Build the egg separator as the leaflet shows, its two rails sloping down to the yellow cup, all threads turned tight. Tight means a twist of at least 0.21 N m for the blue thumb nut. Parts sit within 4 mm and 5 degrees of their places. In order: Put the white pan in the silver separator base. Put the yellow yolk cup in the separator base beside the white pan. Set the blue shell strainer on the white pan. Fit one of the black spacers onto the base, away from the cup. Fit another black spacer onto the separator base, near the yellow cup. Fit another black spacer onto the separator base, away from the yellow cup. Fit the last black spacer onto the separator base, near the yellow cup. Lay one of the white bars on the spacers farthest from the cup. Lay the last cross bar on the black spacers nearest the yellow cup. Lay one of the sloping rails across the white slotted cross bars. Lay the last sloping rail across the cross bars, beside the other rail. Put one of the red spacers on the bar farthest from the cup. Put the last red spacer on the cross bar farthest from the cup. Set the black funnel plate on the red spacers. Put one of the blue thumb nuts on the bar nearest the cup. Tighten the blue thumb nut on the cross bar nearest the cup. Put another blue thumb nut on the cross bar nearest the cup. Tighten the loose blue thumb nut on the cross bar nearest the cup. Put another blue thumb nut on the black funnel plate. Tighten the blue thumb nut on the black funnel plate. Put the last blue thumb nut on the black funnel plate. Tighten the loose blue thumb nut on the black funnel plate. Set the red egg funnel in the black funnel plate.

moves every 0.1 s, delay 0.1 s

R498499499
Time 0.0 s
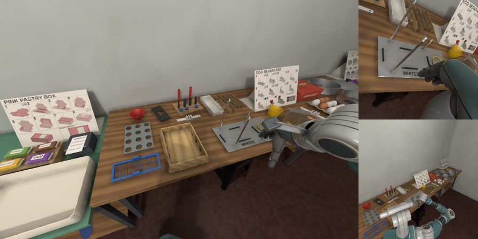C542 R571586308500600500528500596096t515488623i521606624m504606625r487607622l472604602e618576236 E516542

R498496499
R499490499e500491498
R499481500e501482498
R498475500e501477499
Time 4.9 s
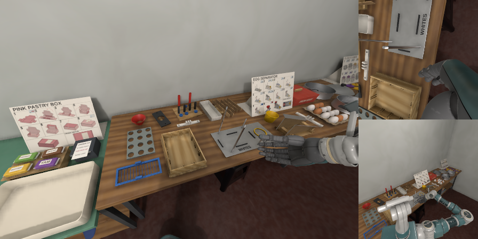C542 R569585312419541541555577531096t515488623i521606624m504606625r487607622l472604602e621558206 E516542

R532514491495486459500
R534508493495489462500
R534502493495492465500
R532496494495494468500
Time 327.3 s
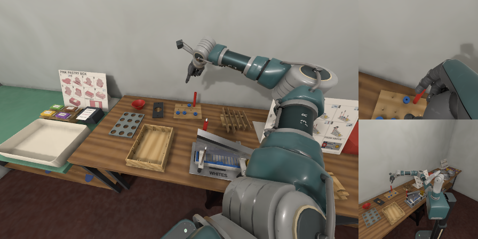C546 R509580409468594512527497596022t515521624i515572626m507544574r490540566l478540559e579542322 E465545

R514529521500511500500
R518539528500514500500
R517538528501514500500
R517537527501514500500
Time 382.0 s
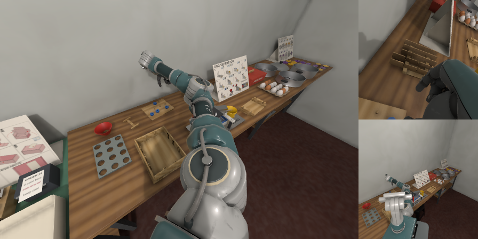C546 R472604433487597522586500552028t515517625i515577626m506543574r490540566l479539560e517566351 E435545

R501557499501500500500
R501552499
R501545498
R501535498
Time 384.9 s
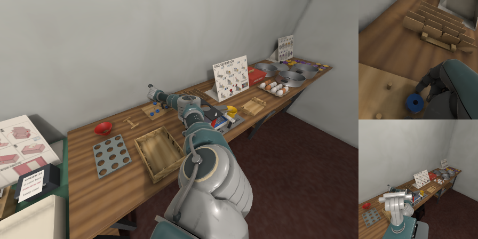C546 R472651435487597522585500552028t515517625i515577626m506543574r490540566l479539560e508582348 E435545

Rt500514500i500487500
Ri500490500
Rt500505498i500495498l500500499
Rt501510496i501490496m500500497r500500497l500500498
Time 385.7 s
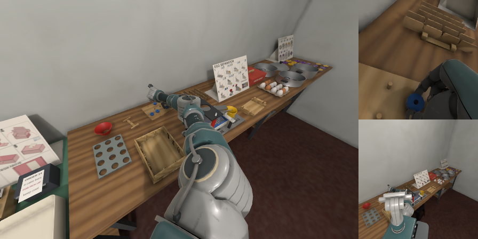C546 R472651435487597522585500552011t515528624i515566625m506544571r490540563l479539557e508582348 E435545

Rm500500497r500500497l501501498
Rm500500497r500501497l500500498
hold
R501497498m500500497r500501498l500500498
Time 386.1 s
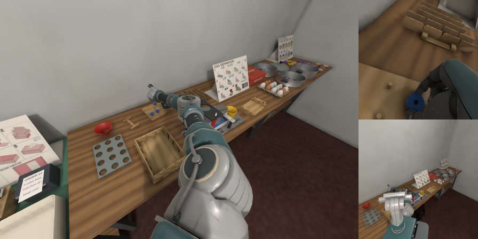C546 R472651435487597522585500552011t515528624i515566625m506544567r490540559l479540554e508582348 E435545

R501488498
R501476498
R501460498m500501498r499501499l500501499
R501448498
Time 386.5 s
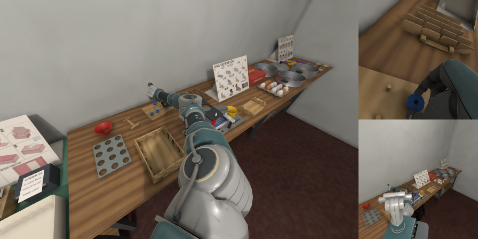C546 R472647435487597522585500552011t515528624i515566625m506544564r490541557l479540552e510580348 E435545

R501441498
R501441498500500501500r500501499l500501499
R501441498
R501441498
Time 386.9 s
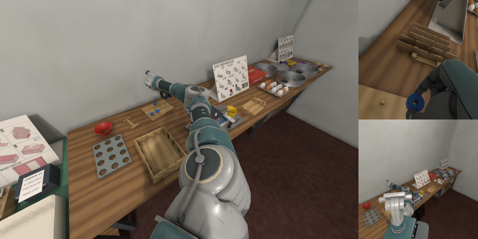C546 R472625435487597522585500552012t515528624i515566625m506545563r490542556l478542551e515572350 E435545

R500442498
R500442498
R501442498
R502443497500501501500
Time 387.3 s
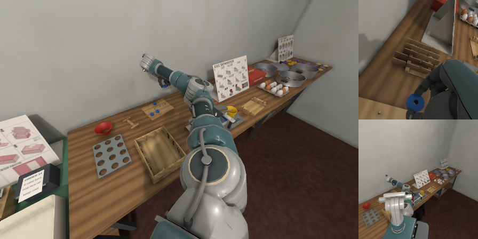C546 R472601435486596523585500552012t515528624i515566625m506545563r490543556l478542551e516565351 E435545

R508450497500506503500e492482501
R514460497500511506500e498480501
R519475497501515508500
R522487497501516510500
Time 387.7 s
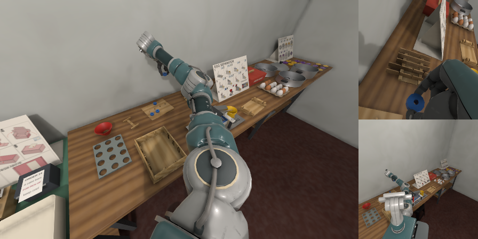C546 R475581434484596524589504545012t515528624i515566625m506545563r490543556l478542551e514558352 E435545

R522496497501517510500
R522498497501517510500
R522499496501517510500
R522499495501517510500
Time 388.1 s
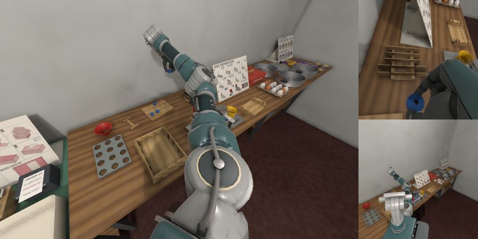C546 R483578434477593529596516524012t515528624i515566625m506545563r490543556l478542551e519556352 E435545

R522500495501518510500
R521500494501518509500
R521500493500518509500
R521500492500517509500
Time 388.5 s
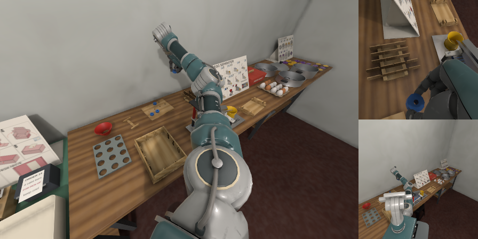C546 R491578433473589537596529500012t515528624i515566625m506545563r490543556l478542551e525556351 E435545

R522499491500517508500
R521499490500518508500
R520499489500518508500
R521500489499518508500
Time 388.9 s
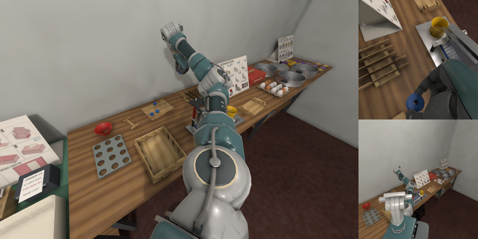C546 R499578431472585544589541477012t515528624i515566625m506545563r490543556l478542551e531556350 E435545

R521500489499518508500
R521500488499518508500
R520500486499518507500
R520499485498519507500
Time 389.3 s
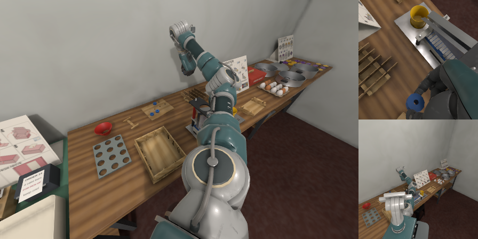C546 R508578428475583550575550456012t515528624i515566625m506545563r490543556l478542551e538555348 E435545

R519499485498519507500
R519499484498518507500
R519499483497518506500
R519499481497519506500
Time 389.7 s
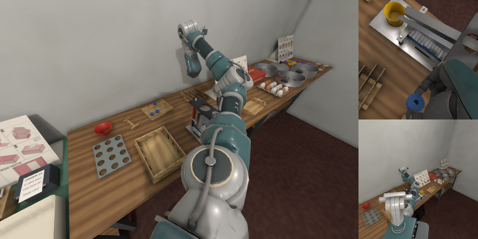C546 R516578422481582555556555438012t515528624i515566625m506545563r490543556l478542551e546553345 E435545

R517499481497519506500
R517499481497519506500
R517499480496518505500
R517499479496518505500e518489488
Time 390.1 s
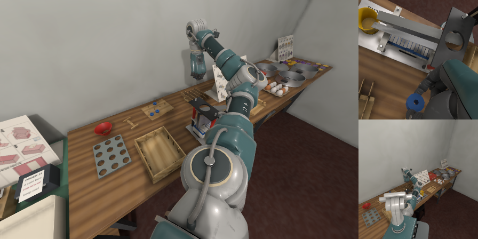C546 R523578416489582555532556424012t515528624i515566625m506545563r490543556l478542551e554551341 E435545

R515499479496518505500e518484487
R515498478495519505500e518481484
R514499477495519505500e516483486
R513499476495519505500e516483484
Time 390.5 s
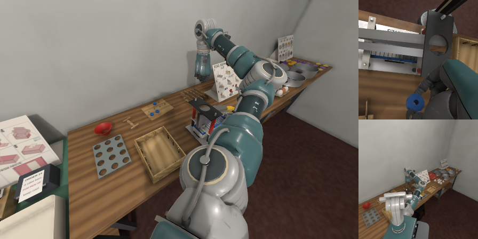C546 R529578407497585552507552415012t515528624i515566625m506545563r490543556l478542551e562545335 E435545

R512499475494518504500e515484483
R511498474494518504500e513482484
R511499474493518504500e512480482
R510499474493518504500e510477481
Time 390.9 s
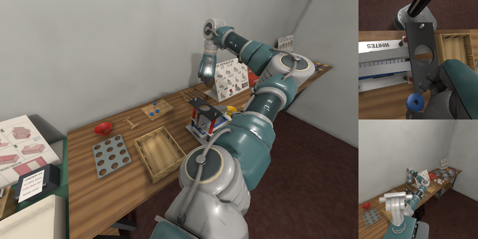C546 R535578398505589545482546413012t515528624i515566625m506545563r490543556l478542551e569537328 E435545

R510498474493518504500e509478481
R509498474493518504500e509485483
R508499473492518503500e510493484
R507500472491518503500
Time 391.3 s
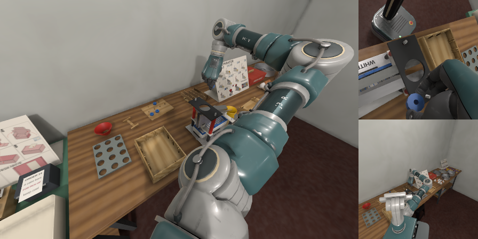C546 R539578387511593535458536417012t515528624i515566625m506545563r490543556l478542551e574528319 E435545

R506499471491518503500
R505499470491517503500
R504499470491517502500
R504500470490517502500t500514496
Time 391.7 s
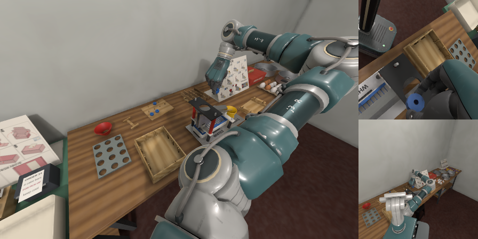C546 R542578375514597520437524427012t515528624i515566625m506545563r490543556l478542551e578526311 E435545

R504500471490517503500
R504500473491516503500
R503499482494511502500
R501499492
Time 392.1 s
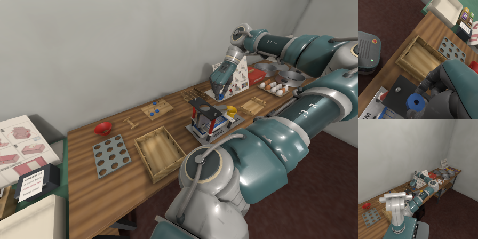C545 R544578363514599504420513441012t514529624i515566625m506545563r490543556l478542551e582524303 E435545

hold
R498500500
hold
hold
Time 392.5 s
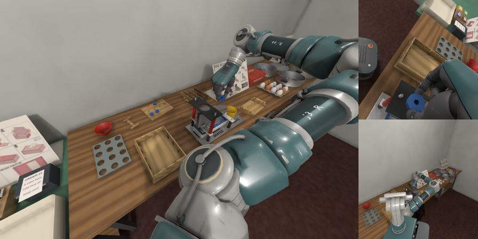C545 R545578361513599501418511444012t514529624i515566625m506545563r490543556l478542551e583524301 E435545

hold
R497500499
hold
hold
hold
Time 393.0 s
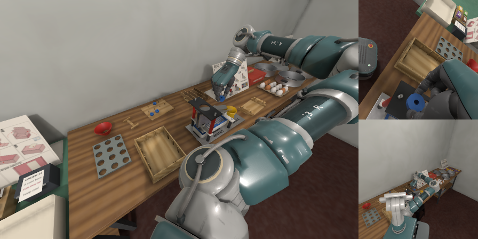C545 R544578361513599501418511444012t514529624i515566625m506545563r490543556l478542551e583524302 E435545

hold
B498496500
B494489500
B489481499
B485473498
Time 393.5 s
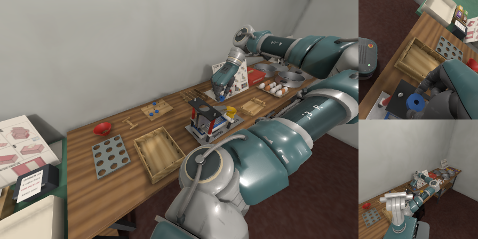C545 R545578362513599501418512444012t514529624i515566625m506545563r490543556l478542551e583524302 E435545

B481467498
B478461498
B475458498
B474455498
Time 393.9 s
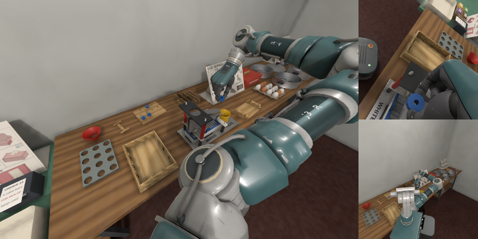C545 R545578362513599501418511444012t514529624i515566625m506545563r490543556l478542551e581524301 E435545

B473454498
R499499499t502514496 B474454498
B475456498
B477459498
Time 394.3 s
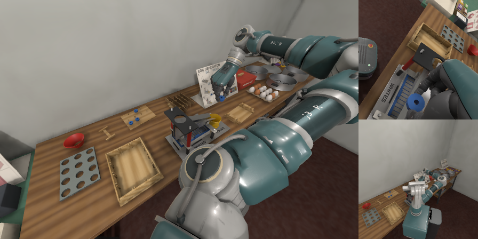C546 R544578361513599501418511444011t514529624i515566625m506545563r490543556l478542551e581524300 E435545

B479463498
B482469498
B486476499
B490483499
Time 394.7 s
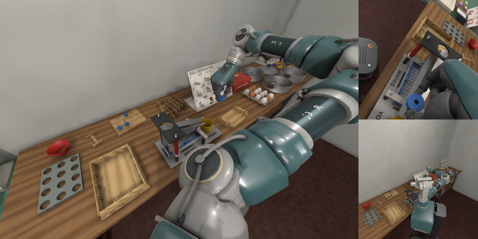C546 R544578361513599501418511444011t514529624i515566625m506545563r490543556l478542551e581524300 E435545

B495491500
hold
hold
hold
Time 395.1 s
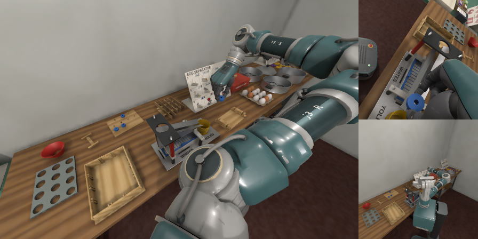C546 R544578361513599501418511444011t514529624i515566625m506545563r490543556l478542551e583524301 E435545

hold
hold
hold
hold
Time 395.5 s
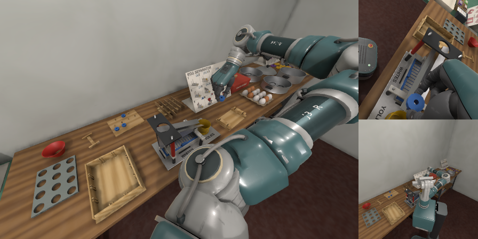C545 R545578361513599501418511444011t514529624i515566625m506545563r490543556l478542551e583524302 E435545

hold
R483514508498500500500
R467529517495500499500
R457539523493499499500
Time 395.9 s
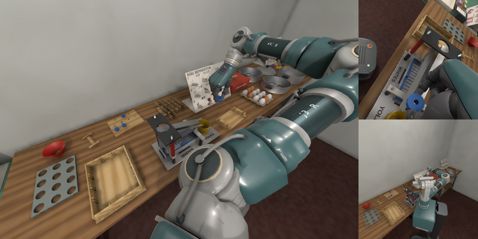C545 R541581364513599499418510444011t514529624i515566625m506545563r490543556l478542551e582524304 E435545

R457538524494500499500
R459536521494500499500
R460535520494500499500e472528542
R460536520494499500500
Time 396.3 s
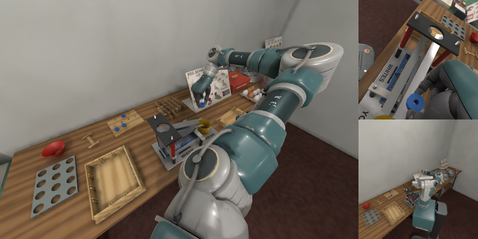C546 R525597372514598489418506443011t514529624i515566625m506545563r490543556l478542551e573531321 E435545

R460536521495499500500
R465533518496500499500
R471528514497500499500
R482523508498500500500
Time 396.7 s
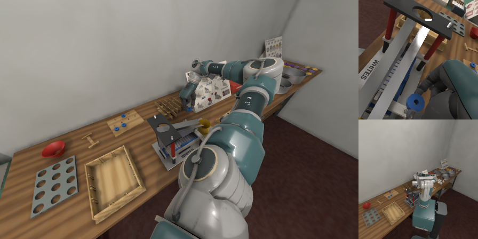C546 R510611380515597482418502442011t514529624i515566625m506545563r490543556l478542551e560543336 E435545

R491520504
R497517500
R499514499
R500512498
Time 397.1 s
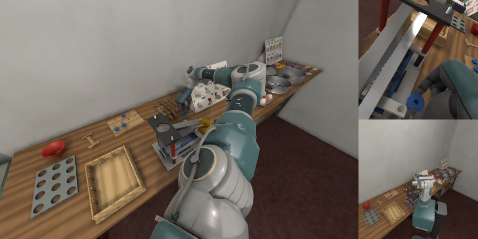C546 R506619382515597480418501442011t514529624i515566625m506545563r490543556l478542551e554548341 E435545

R501510499
R500506498
R500502498
R500500498
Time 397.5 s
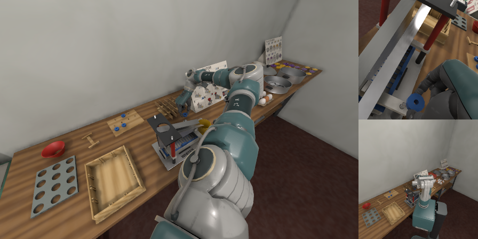C546 R506623382515597480418501442011t514529624i515566625m506545563r490543556l478542551e553549341 E435545

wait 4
R501499498
hold
hold
hold
R501502497
R502504495
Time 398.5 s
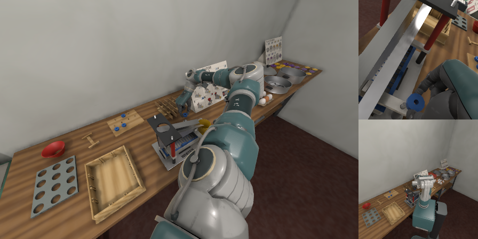C546 R506623382515597480418501442011t514529624i515566625m506545563r490543556l478542551e553549341 E435545

R503505494499500500500
R503505494
R502505494
R502504494
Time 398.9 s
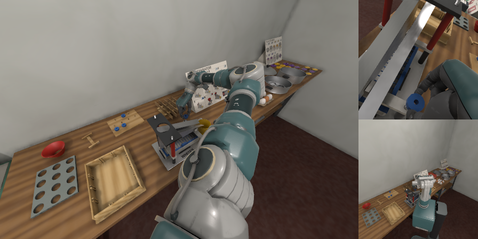C546 R507625380515597479418500442011t514529624i515566625m506545563r490543556l478542551e554549341 E435545

hold
hold
R500500499
hold
